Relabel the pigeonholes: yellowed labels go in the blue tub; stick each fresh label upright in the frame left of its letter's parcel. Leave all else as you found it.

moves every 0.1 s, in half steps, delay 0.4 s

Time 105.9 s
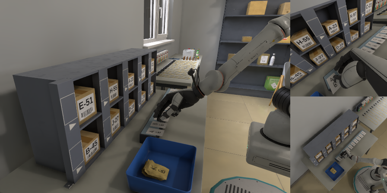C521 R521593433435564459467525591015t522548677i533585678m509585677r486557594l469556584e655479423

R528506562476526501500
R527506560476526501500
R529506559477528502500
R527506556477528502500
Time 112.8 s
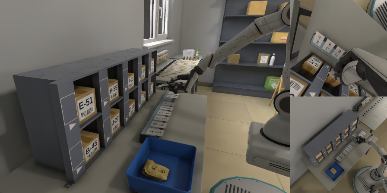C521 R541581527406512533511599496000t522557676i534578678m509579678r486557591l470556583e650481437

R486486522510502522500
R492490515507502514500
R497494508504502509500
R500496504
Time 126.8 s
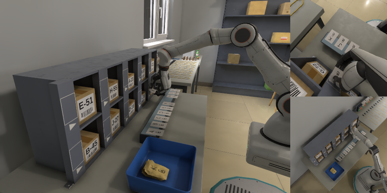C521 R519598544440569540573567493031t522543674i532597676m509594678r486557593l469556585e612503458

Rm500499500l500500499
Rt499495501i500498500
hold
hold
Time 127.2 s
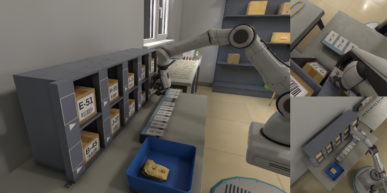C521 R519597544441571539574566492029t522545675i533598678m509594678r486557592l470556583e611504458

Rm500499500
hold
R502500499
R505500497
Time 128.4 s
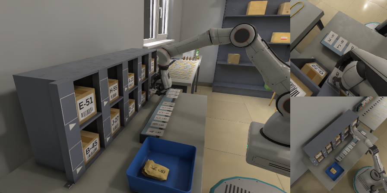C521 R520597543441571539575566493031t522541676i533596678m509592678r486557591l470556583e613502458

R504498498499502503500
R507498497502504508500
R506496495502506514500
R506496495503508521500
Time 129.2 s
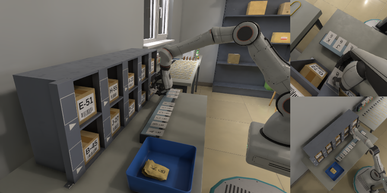C521 R521597542437565542569572491032t522541676i533596678m509592678r486557591l470556582e617499455

R497496495503508521500
R498496496501506515500
R497498499500502509500
hold
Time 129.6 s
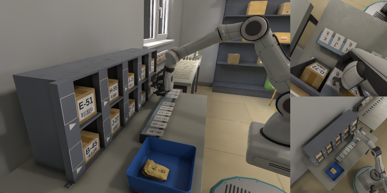C521 R520595542429550549551585487032t522541676i533596678m509592678r486557591l470556582e622494452

R502498499501500502500
hold
R502498499
hold
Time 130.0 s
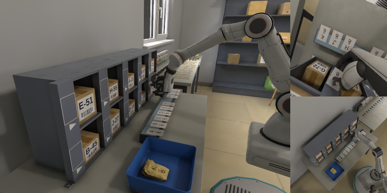C521 R519595542426543552543589486031t522541676i533596678m509592678r486557591l470556582e624493452

R502498499499500498500
R502496499497498490500i500499500m500501500
R503492501497498484500t500498500m500502500r500500502l500500501
R503494501498498481500t500497501m500503500l500500502
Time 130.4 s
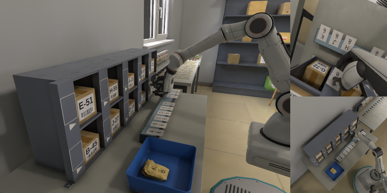C521 R519595542426543553542590487031t522541676i533596678m509592678r486557591l470556582e624493451

R502496499498498481500
R502500499498498486500t500498500
R502502499500500491500i501500500
hold
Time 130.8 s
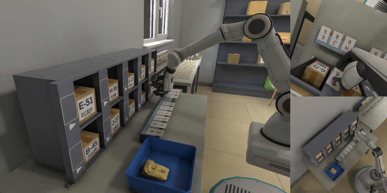C521 R520594542430550551550585486033t521540676i533595678m509593678r486557592l469556583e622494452

R502500499500500500500
hold
hold
hold
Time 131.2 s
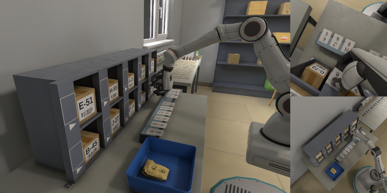C521 R520595541434557550558580486036t521538676i534595678m509595678r486557593l469556584e619496453

R503498501502498499500
R503498501505494496500i499500500
R503498501505494496500
R501498502504496498500
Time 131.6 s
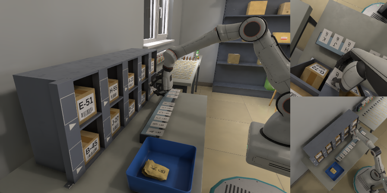C521 R520595541434557550558580485036t521538676i534595678m509595678r486557593l469556584e619496453

hold
R502498499502500499500
hold
hold
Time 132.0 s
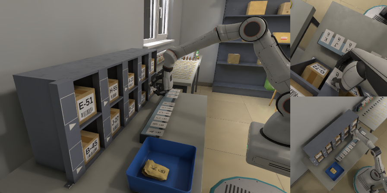C521 R520595542433557549560579490036t521538676i533595678m509595678r486557593l469556584e619496453

hold
R505496497498500496500i501500500
R509494496497502493500
R509492496497502493500
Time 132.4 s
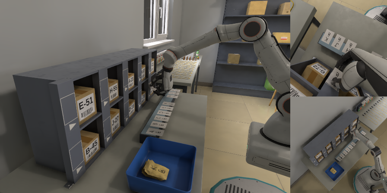C521 R520595542434557549561579491036t521538676i533595678m509595678r486557593l469556584e619496453

R507494497497502495500
R502498499500500500500
R498504501502498504500
R496504502503498505500
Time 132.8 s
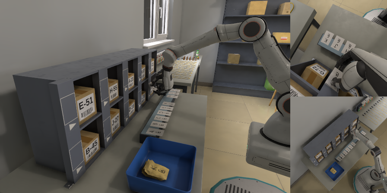C521 R522594541436560548564576489036t521538676i534595678m509595678r486557593l469556584e619496453

R496502502503498507500i499500499
R499500503
R501500502502500504500
R501500502502500504500
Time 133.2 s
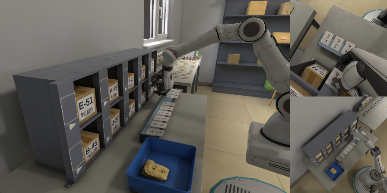C521 R521595541435559548563577490036t521538676i534595678m509595678r486557593l469556584e619496453

R500498500i500500501
hold
Ri500500501
hold
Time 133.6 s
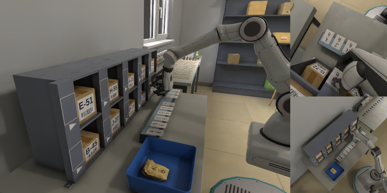C521 R520595542433556549560579491036t521538676i533595677m509595678r486557593l469556584e619496453

hold
R503498501504500498500i501500500
R503498501507498497500
R500498500507498497500
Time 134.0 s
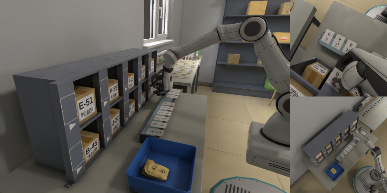C521 R520595542433556549560580491036t521538676i533595678m509595678r486557593l469556584e619496453

R497496499
R496496500502500499500i500500499
R496496502
R496498502
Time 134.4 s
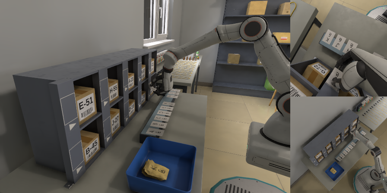C521 R520595542434555550561579495036t521538676i534595678m509595678r486557593l469556584e619496452

R495496503i499500500
R492496502
R502498499
Rt499494502
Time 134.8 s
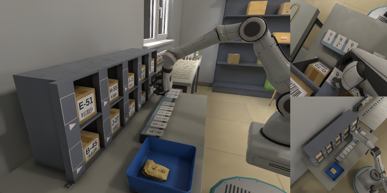C521 R519595543434555551562578496034t522539676i534595677m509595678r486557593l469556584e618496452

R503500501
Rt499495502i500500501
Rt499495501
Rt499494501
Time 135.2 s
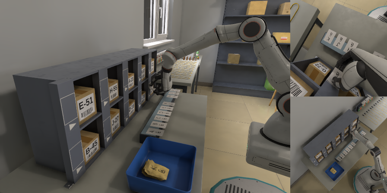C521 R519595543434555551562579496034t522540676i533595678m509595678r486557593l469556584e618496452

hold
R496498502t499494501i501500500
R492496502t499493501
R490496503
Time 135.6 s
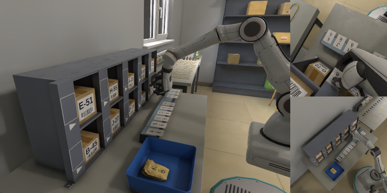C521 R519595542434555551562579496034t522540677i533595678m509595678r486557593l469556584e618496452

R490496503
R491498504t498490501i500500499
Rt498488501
Rt498487502
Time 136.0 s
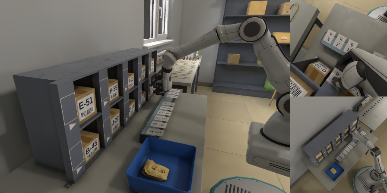C521 R519594542434555551562579495032t522542676i534595679m509595678r486557593l469556584e618496452

Rt498486502
Rt498486502i499500500
Rt498485503
R500498500500500500500t498484503
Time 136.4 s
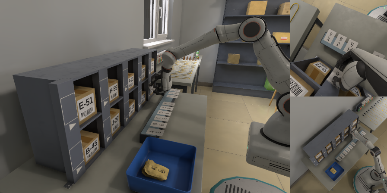C521 R519594543434555551562579496031t522542675i534595678m509595678r486557593l469556584e618497453

Rt498484503
Rt498485502
Rt498485502i500500501
Rt498484502i500502501m500502500
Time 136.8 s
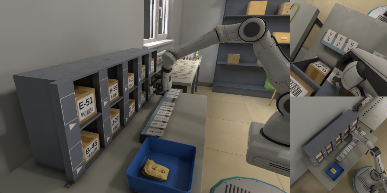C521 R519594542434555551561579495034t522540676i533595678m509595678r486557593l469556584e618496452

R490496503t498477501i500508501m500507500
R487496504t498473500i500512500m500509500
R485496505t497471500i501512499
Rt497470501i501506499
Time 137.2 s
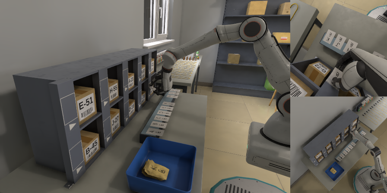C521 R519595542434555551562579495036t522538677i533595678m509595678r486557593l469556584e618496452

Rt497469502i500499500
Rt497468502
R486492507t497467501i500497500
R486494507t496466501
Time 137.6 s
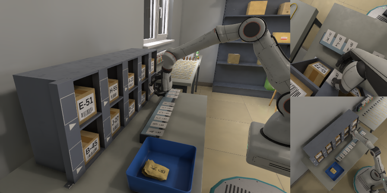C521 R519595542434555552562579494049t522536675i534608678m509604678r486557593l469556584e618497453

Rt496465501m500502500
R487494506500498496500t496464501
R488494503499498494500t496463501
R488494503497500495500t496463501m500503500
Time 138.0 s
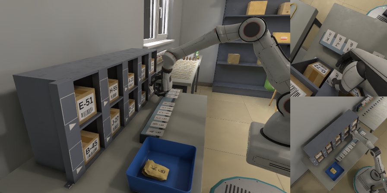C521 R519595542434555552562579494048t522534675i534605678m509603678r486557593l469556584e618497453

R487494504498500496500m500504500
R487496506500498496500
hold
Rm501505501
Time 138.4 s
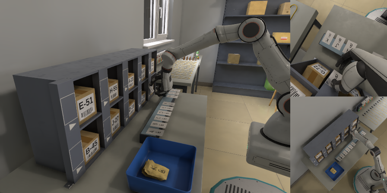C521 R520596542437558551564576492052t522531676i534605678m509603678r486557593l469556584e617497453

hold
Rm501506501
Rm500506501
R485494505498498496500t496467499
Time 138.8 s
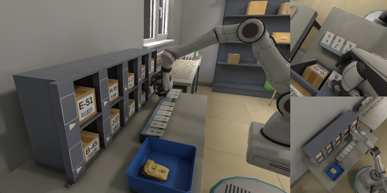C521 R521596542438559551565575492053t522529676i534605678m509603677r486557593l469556584e617497453

R488492503495500494500m500506501
R490490503494502492500
R492490502496502491500t496469499m500504501
R492490502497500495500t497472499
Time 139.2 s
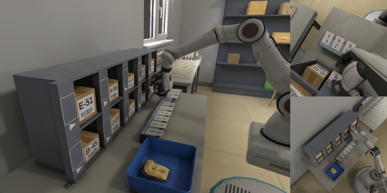C521 R521596542439560551566575491054t522529676i534605678m509604678r486557593l469556584e616498453

R492492502t497474499m500502500
R492494502501498497500t497478500m499500500
Rt497481500m500499500
Rt497482500m500499500
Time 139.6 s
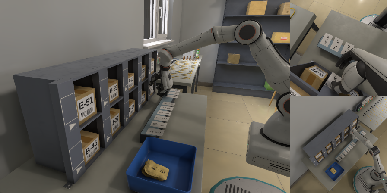C521 R522595541443566550569571486060t521525676i534605678m509608679r486557593l469556584e615499454

Rt497483500m500497499
Rt497484500
Rt497485500
Rt497486501m500499500
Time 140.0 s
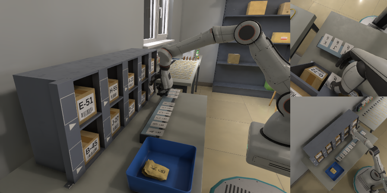C521 R522595541444566550570570486060t522524676i534605678m509608679r486557593l469556584e614500455

Rt497487501
Rt497488501
Rt497488501
Rt497489501
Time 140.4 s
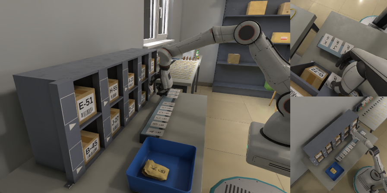C521 R522595541444566550570570486058t522525675i534605678m509605678r486557593l469556584e614500455

R495500503t497489501
R496502500t496490501
R497502499
R499502498t496492501
